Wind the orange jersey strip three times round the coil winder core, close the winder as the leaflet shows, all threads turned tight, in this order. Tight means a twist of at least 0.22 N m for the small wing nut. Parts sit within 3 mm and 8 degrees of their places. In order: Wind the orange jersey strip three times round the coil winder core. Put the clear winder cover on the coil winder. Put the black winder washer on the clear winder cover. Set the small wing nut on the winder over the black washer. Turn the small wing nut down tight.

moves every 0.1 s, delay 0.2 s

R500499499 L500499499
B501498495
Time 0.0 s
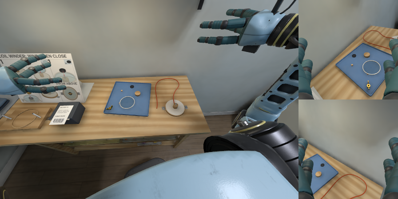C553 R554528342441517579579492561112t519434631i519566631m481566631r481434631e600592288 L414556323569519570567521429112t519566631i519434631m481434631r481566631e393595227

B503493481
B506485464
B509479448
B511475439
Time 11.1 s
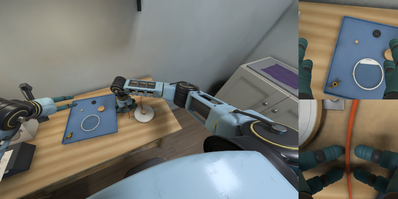C553 R466640334500600500409500458011t519487609i519514609m481514609r481486609e540582317 L397595311471576558589500545112t519566631i519434631m481434631r481566631e387588216

Rt500505500i500495500m500496500r500505500
Rt500505500i500495500m500496500r500504500
Rt500505500i500495500m500495500r500505500
Rt500500499i500500499r500505500
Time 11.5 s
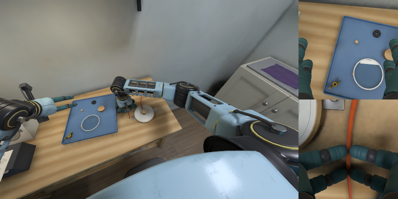C553 R466640334500600500409500458001t519492609i519509609m481509609r481491609e540582317 L397595311471576558589500545112t519566631i519434631m481434631r481566631e387588216

Rt500501499i500498499m500499499r500501499
Rt500507494i500490492m500490492r500510492
Rt500513489i500482484m500483484r500517484
Rt500515486i500479479m500479479r500521479
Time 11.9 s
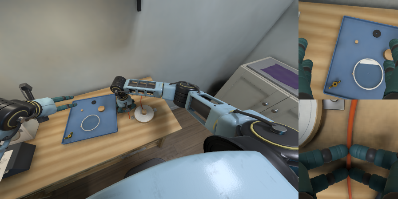C553 R466640334500600500409500458001t519492610i519509610m481508610r481492610e540582317 L397595311471576558589500545112t519566631i519434631m481434631r481566631e387588216

hold
hold
Rm500481480
hold
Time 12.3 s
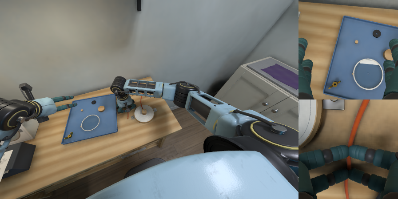C553 R466640334500600500409500458000t519495609i519508609m481506609r481494609e540582317 L397595311471576558589500545112t519566631i519434631m481434631r481566631e387588216

hold
R502499499
R502495499
R501493499
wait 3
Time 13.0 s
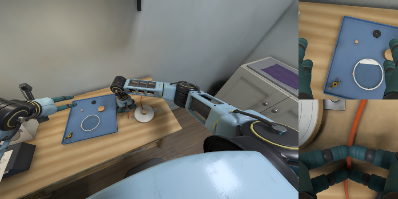C553 R466640334500600500409500458000t519495609i519508609m481506609r481494609e541582317 L397595311471576558589500545112t519566631i519434631m481434631r481566631e387588216

hold
R506495490500499501500
R510490479500498501500
R518485464500495500500
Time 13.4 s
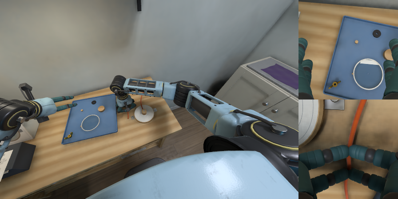C553 R466639334500600500409500458000t519495609i519508609m481506609r481494609e540581317 L397595311471576558589500545112t519566631i519434631m481434631r481566631e387588216

R524483453500490500500
R532485443500478500500
R539489439500466499500
R551494444499453499500
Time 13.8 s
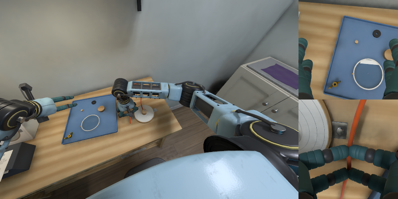C553 R471634323499600501412500452000t519495609i519508609m481506609r481494609e547582318 L397595311471576558589500545112t519566631i519434631m481434631r481566631e387588216

R562497455499444499500
R571500474499438499500
R576502491499436498500
R579502503499441498500
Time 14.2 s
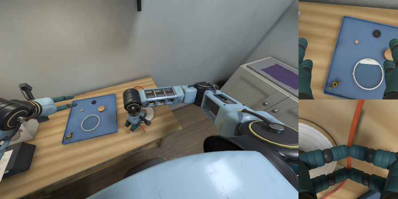C553 R487632306499600501447500415000t519495609i519507609m481506609r481494609e560582318 L397595311471576558589500545112t519566631i519434631m481434631r481566631e387588216

R580502509499447498500r500519480
R579501517499455499500
R576501525500461499500
R569501537500466499500
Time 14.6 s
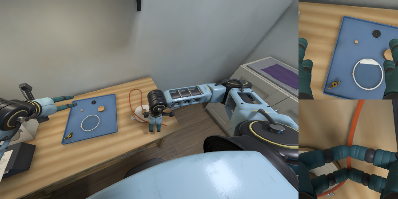C553 R511633307499600500508500400000t519495609i519507609m481506609r481494609e584575314 L397595311471576558589500545112t519566631i519434631m481434631r481566631e387588216

R561501548500470499500
R552501558500473499500
R542501565500475499500
R528501571501476499500
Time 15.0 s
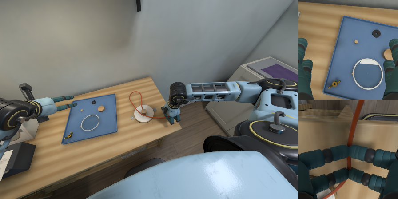C553 R533634320500600499544500410000t519495609i519507609m481506609r481494609e604564303 L397595311471576558589500545112t519566631i519434631m481434631r481566631e387588216

R512501574501475500500e482504519
R491501572501472500500e468509531
R471502567501469500500
R452503556502465500500
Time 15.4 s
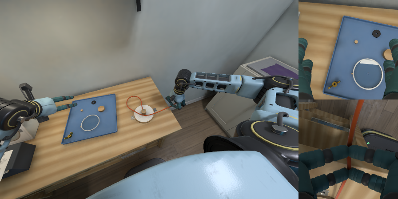C553 R541634342500600499567499426000t519495609i519507608m481506609r481494609e605561302 L396595311471576558589500545112t519566631i519434631m481434631r481566631e387588216

R438503545502461500500
R429504531502459500500
R424505518502458500500
R425506502502458500500
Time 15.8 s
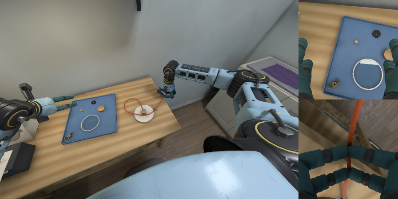C553 R527635360500600498590499457000t519495609i519507608m481506609r481494609e590566314 L397595311471576558589500545112t519566631i519434631m481434631r481566631e387588216

R430506490502460501500
R442506481502466501500
R457506479502473501500
R474504484501483500500
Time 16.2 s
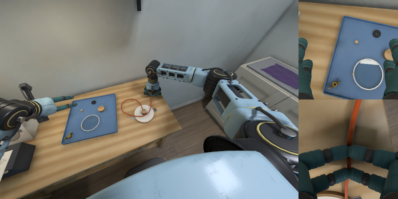C553 R505638362500600499600500501000t519495609i519507608m481506609r481494609e570569322 L397595311471576558589500545112t519566631i519434631m481434631r481566631e387588216

R487502491
hold
hold
hold
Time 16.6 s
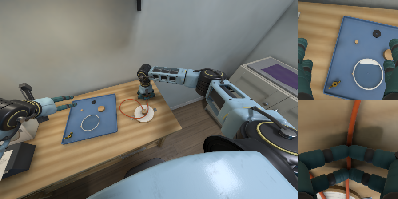C553 R496639357501600500598499520000t519495609i519507608m481506609r481494609e563570323 L397595311471576558589500545112t519566631i519434631m481434631r481566631e387588216

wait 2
Rt500513488i500481481m500481480
Rt500508492i500487487m500487486r500513487
Rt500497497i500499496m500499495r500500496
Rt500489500i500509500m500509500r500490500
Rt500488501i500511501m500511501r500488501
Rt500492502r500490502
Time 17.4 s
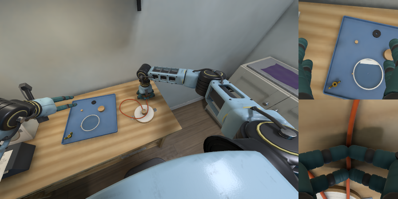C553 R495639357501600500598500520000t519493607i519507607m481507607r481493607e562570323 L397595311471576558589500545112t519566631i519434631m481434631r481566631e387588216

Rm500505501r500495501
hold
R501499499
R501495499
R501491499
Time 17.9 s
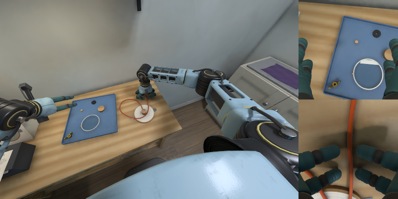C553 R495639357501600500598499520018t519483609i519517609m481517609r481483609e562570323 L397595311471576558589500545112t519566631i519434631m481434631r481566631e387588216

R500487499
R500485499500502500500
R501487501500514500500
R501490503500530500500
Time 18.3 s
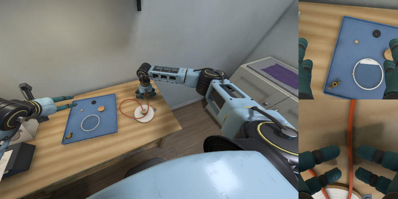C553 R495637357500600500598500520019t519483609i519517609m481517609r481483609e563569323 L397595311471576558589500545112t519566631i519434631m481434631r481566631e387588216

R500494505500549501500
R500496505500563500500
R500498506500571500500
R500499506500575500500
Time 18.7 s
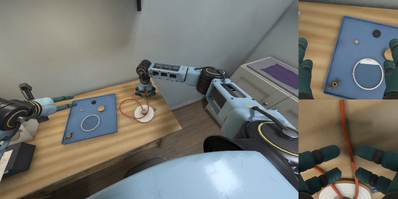C553 R495633358500600500600500493019t519483609i519517609m481517609r481483609e563569323 L397595311471576558589500545112t519566631i519434631m481434631r481566631e387588216

R499499507500577500500
R499500507500578500500
R500500507500578500500
R500500507500577500500
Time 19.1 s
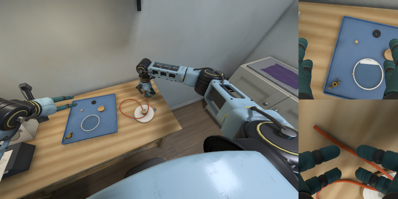C553 R495633360500600500564500423019t519483609i519517609m481517609r481483609e561570323 L397595311471576558589500545112t519566631i519434631m481434631r481566631e387588216

R500499507501577500500
R500499507500577500500
R500499506500578500500
R500500507500576500500
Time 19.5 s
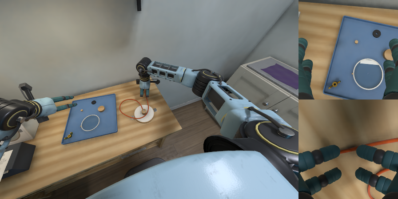C553 R495633363500600500483500401019t519483609i519517609m481517609r481483609e560572322 L397595311471576558589500545112t519566631i519434631m481434631r481566631e387588216

R500499506500568500500
R500499505500556500500
R500499503500537500500
R501500501500520500500
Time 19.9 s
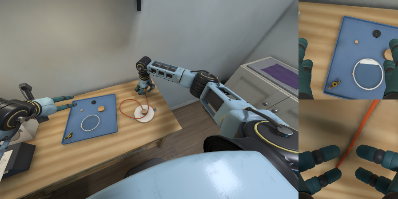C553 R494633365500600500416500446019t519483609i519517609m481517609r481483609e558573322 L397595311471576558589500545112t519566631i519434631m481434631r481566631e387588216

hold
hold
hold
hold
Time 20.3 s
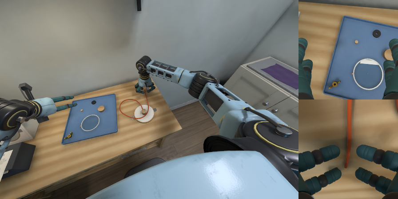C553 R494633366500600499403500476019t519483609i519517609m481517609r481483609e557574322 L397595311471576558589500545112t519566631i519434631m481434631r481566631e387588216

R501507500500505500500
R501514500500510500500
R501518500
R501516500501506500500
R501513500
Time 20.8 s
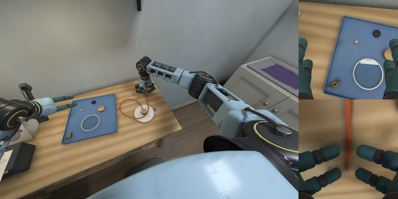C553 R494635366500600499402500481019t519483609i519517609m481517609r481483609e556575322 L397595311471576558589500545112t519566631i519434631m481434631r481566631e387588216

R501510500
hold
R501503499
hold
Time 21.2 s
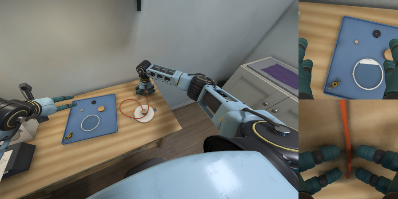C553 R494640367500600500401500486019t519483609i519517609m481517609r481483609e555576321 L397595311471576558589500545112t519566631i519434631m481434631r481566631e387588216

hold
Rt500505500i500495500m500495500r500505500
hold
hold
Rt500504501i500496501m500496501r500504501
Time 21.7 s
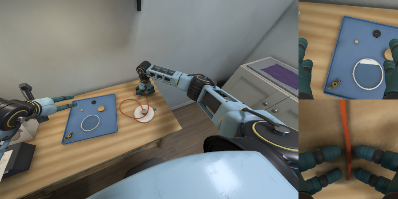C553 R494640367500600500401500486014t519485609i519515609m481515609r481485609e555577321 L397595311471576558589500545112t519566631i519434631m481434631r481566631e387588216

Rt500504501i500496501m500496501r500504501
Rt500504501i500496501m500496501r500504501
Rt500505500i500495500m500495500r500505500
Rt500505500i500495500m500495500r500505500
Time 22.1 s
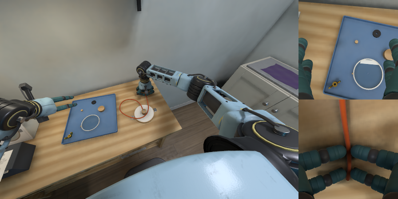C553 R494640367500600500401500486004t519491609i519510609m481510609r481490609e555577321 L397595311471576558589500545112t519566631i519434631m481434631r481566631e387588216

Rt500503500i500495500m500495500r500505500
Rt500501499i500499499m500499499r500502499
Rt500507494i500490492m500490492r500510492
Rt500512489i500483484m500483484r500517484
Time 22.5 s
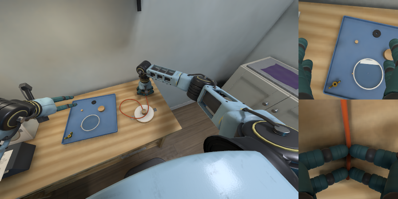C553 R494640367500600500401500486000t519493610i519509610m481508611r481492611e555577321 L397595311471576558589500545112t519566631i519434631m481434631r481566631e387588216

Rt500515486i500479478m500479478r500521478
Ri500479479m500480479
Ri500480480r500520480
hold
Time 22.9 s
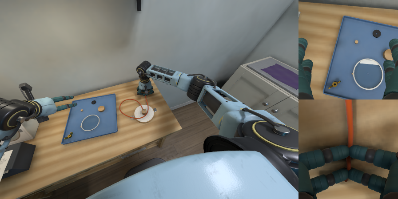C553 R494640367500600500401500486000t519494608i519508608m481506609r481493609e555577321 L397595311471576558589500545112t519566631i519434631m481434631r481566631e387588216

hold
hold
R501499499
R501495499
R501493499
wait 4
